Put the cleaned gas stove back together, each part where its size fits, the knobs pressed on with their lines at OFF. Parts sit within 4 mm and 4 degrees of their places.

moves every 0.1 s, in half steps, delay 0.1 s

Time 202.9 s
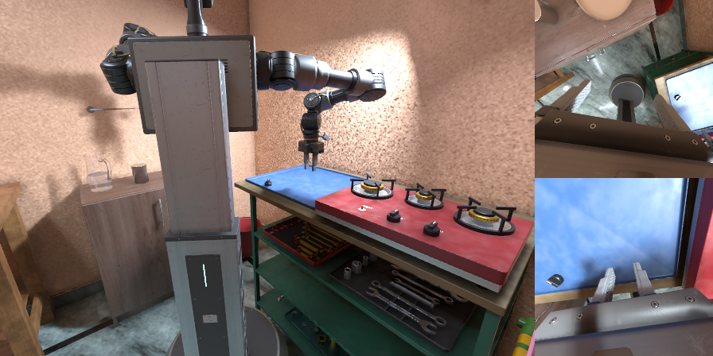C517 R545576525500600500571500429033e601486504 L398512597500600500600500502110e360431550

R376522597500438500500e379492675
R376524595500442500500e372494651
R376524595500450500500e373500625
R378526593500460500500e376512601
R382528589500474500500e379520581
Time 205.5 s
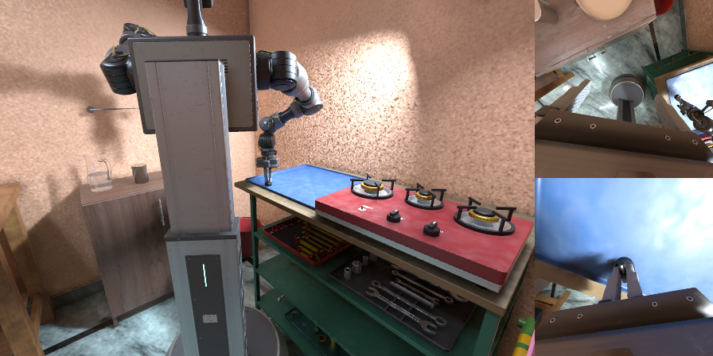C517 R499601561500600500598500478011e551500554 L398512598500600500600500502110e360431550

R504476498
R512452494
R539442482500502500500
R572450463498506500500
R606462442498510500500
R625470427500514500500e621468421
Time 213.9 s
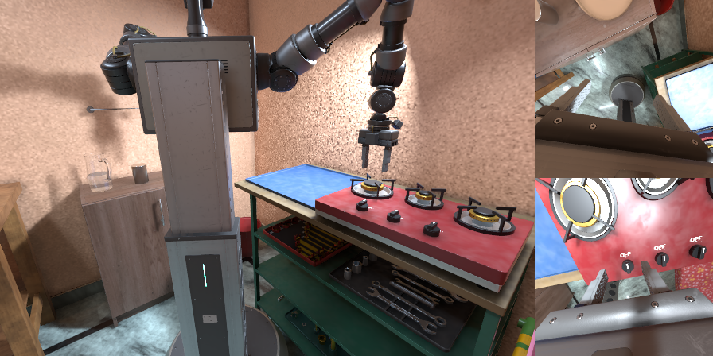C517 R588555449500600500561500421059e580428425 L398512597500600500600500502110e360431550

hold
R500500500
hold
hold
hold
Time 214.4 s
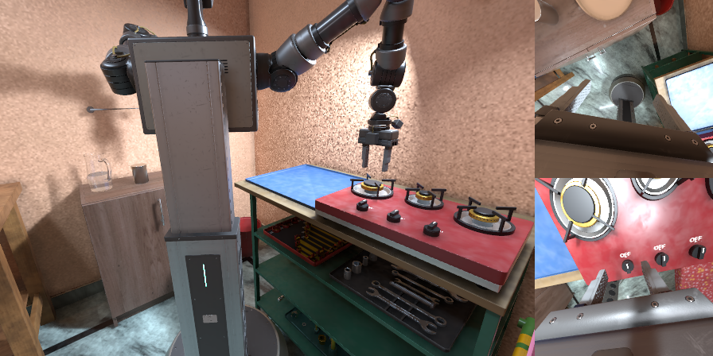C517 R588555449500600500561500421059e580428424 L398512598500600500600500502110e359431550

hold
hold
hold
hold
hold
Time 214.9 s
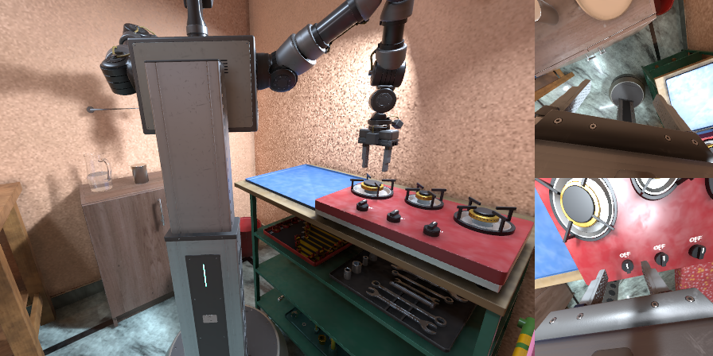C517 R588555449500600500561500421059e580428424 L398512597500600500600500502110e359431550

hold
hold
hold
hold
hold
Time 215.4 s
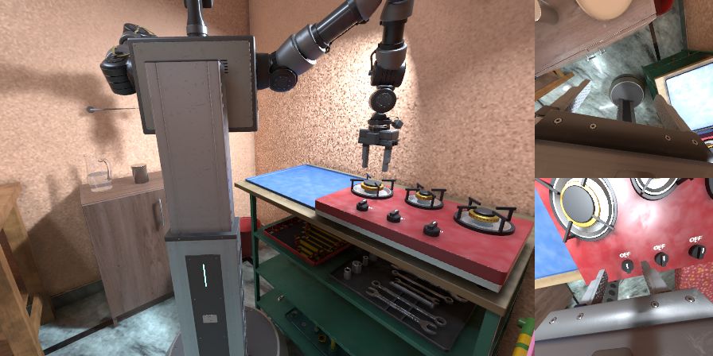C517 R588555449500600500561500421059e580428424 L398512597500600500600500502110e359431550

done
